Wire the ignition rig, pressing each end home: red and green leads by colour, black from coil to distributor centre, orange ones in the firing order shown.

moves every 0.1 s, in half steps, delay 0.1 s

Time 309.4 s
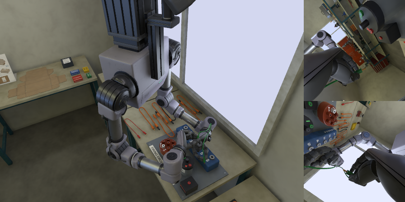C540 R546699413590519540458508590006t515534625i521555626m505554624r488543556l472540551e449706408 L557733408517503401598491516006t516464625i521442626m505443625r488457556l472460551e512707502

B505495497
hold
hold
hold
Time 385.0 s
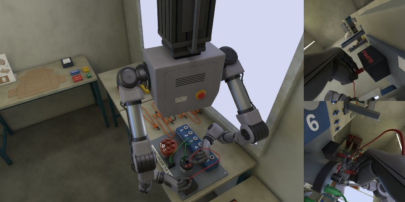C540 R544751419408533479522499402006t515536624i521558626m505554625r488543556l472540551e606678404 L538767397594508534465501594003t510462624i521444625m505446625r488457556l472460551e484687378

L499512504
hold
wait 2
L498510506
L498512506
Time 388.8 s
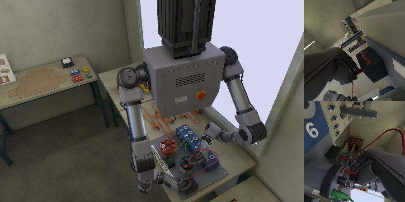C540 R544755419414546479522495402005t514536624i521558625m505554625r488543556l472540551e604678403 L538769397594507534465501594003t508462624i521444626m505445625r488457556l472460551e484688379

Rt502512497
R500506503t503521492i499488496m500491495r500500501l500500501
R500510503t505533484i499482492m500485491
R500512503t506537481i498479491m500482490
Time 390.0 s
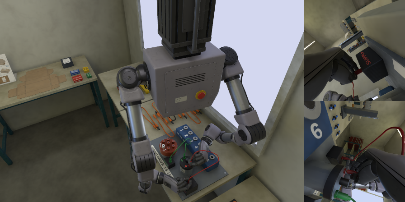C540 R544757419413545479521495402001t512539624i521558626m505552624r488543556l472540551e604679404 L538769397594507534465501594003t508462624i521444626m505445625r488457556l472460551e484688379

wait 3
R503510503
hold
R503512503
hold
R503512503
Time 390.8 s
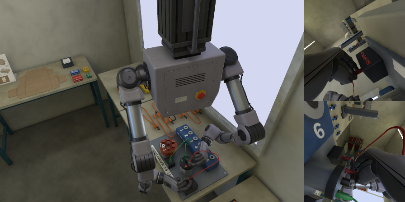C540 R543758419414545479521495402000t512539624i521558626m505551624r488543556l472540551e603680405 L538769397594507534465501594003t508462624i521444626m505445625r488457556l472460551e484688379

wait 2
R503508503t507531484i498481492m500487492r500500501l500500501 L500506506t511465483i498518492m500517491
R503502503t505516493i499491496m500498497r500499504l500499504 L502502507t509482493i499508496m500506495r500501504l500502503
Rt503496499i500503499m500510500r500497507l501498506 L502502507t507502499i500495499m500494499r500501505l501503506
R504504501t502489501i501507500m500513501r500499506l500499505 L500502506t506509501i501491500m500490500r500503507l500501505
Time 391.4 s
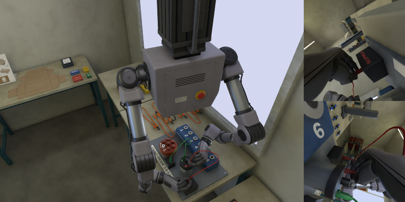C540 R543757419414546479521495402003t513539623i522559626m505553624r488542558l472539553e603679404 L538768397594508534466501594004t509462624i521443625m505444625r488458558l473461553e484688379

R511502502t502488501i501506500m500513501r500499506l500499504 L492502501t507511501i501492500m500490501r500502507l500501505
R519498506t501488502l500499503 L484498494
R529494509t500490501m500502500 L471494491t501503500m500498500
R538490511t500492501r500500501 L461490487t499500500i500501500l500500501
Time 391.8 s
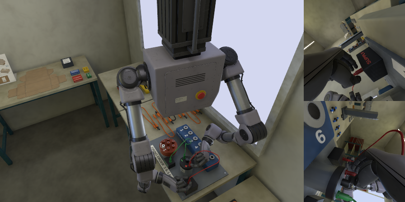C540 R546757420414546479522496402022t516530624i522566625m505567625r489540565l473538559e605679405 L536768397594508534466500594024t516473624i522434625m505434625r489460566l473463559e483687378

R533490517503500497500t500498500m500499500 L459488486t499499500i500501500m500501500
R520490525508500494500t500503500i500499500 L465486486
R511492530512498489500 L468484488
R514492533515498486500 L468482488
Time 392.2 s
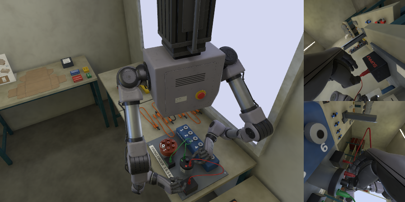C540 R552755424415549480522499402025t516526624i522566625m505566625r489540566l473538559e612677406 L528765394594509534466500594023t515472624i522435625m505435625r489460566l473463559e479685375

R515494534517498483500 L468480488
R518492537521498481500 L469480490
R519490540523498480500t499501500 L471476488
R520490541524498478500 L471476488
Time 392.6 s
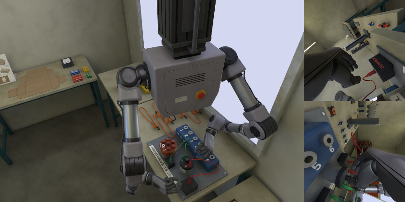C540 R555754432422562486524508403023t516528624i522565625m505566625r489540566l473538559e616675407 L522761392594509534466500594023t515472624i522435625m505435625r489460566l473463559e474682371

R519488540525498477500 L474476491
R520488538525498477500 L478478492
R520486538524498478500 L482480493
R519486540524498478500 L487484494
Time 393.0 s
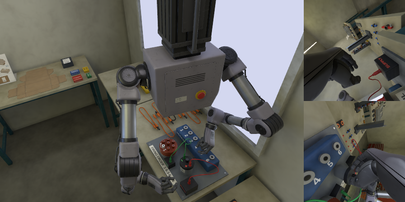C540 R560752440433575497528521406022t515528624i522565625m505566625r489540566l473538559e621672408 L517756390594509534466500594023t515472624i522435625m505435625r489460566l473463559e470678367

R517486538524498478500 L491490498
R518490537523498480500
R518492537520498480500
R516492537520500480500
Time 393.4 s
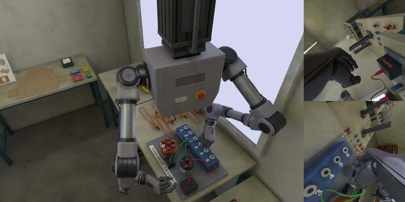C540 R564750448445583509533532411022t515528624i522565625m505566625r489540566l473538559e625670409 L515754389594509534466500594023t515472624i522435625m505435625r489460566l473463559e469676365

R513492534520500483500
R514492530516498485500
R512494526513498488500
R508496525511500491500
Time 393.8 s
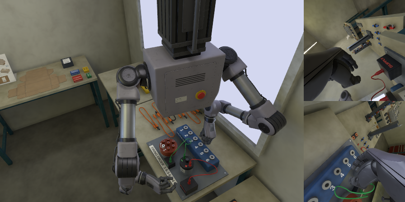C540 R567748456455587519538538416022t515528624i522565625m505566625r489540566l473538559e625671409 L515754389594508534466500594023t515472624i522435625m505435625r489460566l473463559e469676366

R504498517
R504500511501500498500
hold
hold
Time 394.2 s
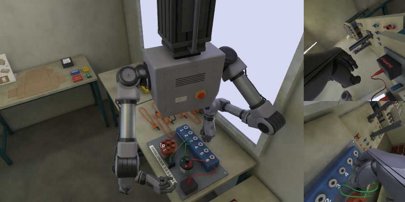C540 R568748459458588522539540417022t515528624i522565625m505566625r489540566l473538559e625672411 L515754389594508534465500594023t515472624i522435625m505435625r489460566l473463559e469676366

hold
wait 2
R487494510499502507500t500496500i500504500m500503500
R470486522497506513500
R454478535496510520500
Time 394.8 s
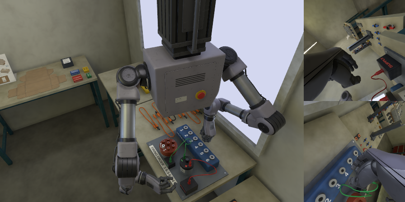C540 R568748459457588522539540417022t515528624i522565625m505566625r489540566l473538559e625672411 L515754389594508534466500594023t515472624i522435625m505435625r489460566l473463559e469676366

R444472541495512527500
R437468549494514532500
R434466552493516533500
R434464552493516533500
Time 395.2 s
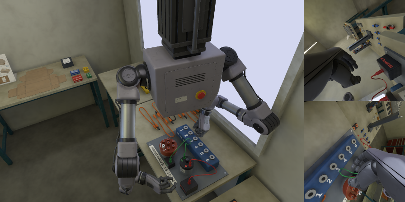C540 R556742468444579523524543413030t515525624i522569625m505569625r489540566l473538559e623679417 L515754389594508534465500594023t515472624i522435625m505435625r489460566l473463559e469676366

R437462552493514533500
R440460551491514535500
R439460553491514535500
R442460553490516533500
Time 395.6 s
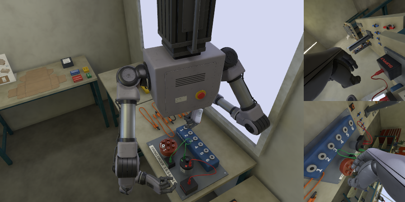C540 R543733478429566526505540409030t515524624i522569625m505569625r489540566l473538559e618688425 L515754389594508534465500594023t515472624i522435625m505435625r489460566l473463559e469676366

R442460553490514533500
R444460552490514533500
R446460551493514533500
R446458554491516535500
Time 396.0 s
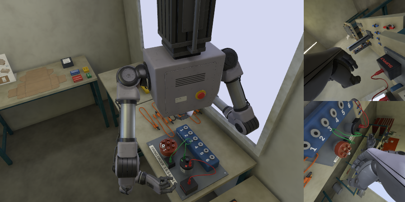C540 R530725489419550529487532406030t515524624i522569625m505569625r489540566l473538559e610695431 L515754389594508534465500594023t515472624i522435625m505435625r489460566l473463559e469676366

R449460554490514533500
R450460552490514533500
R450458552491514532500
R453460549490514531500
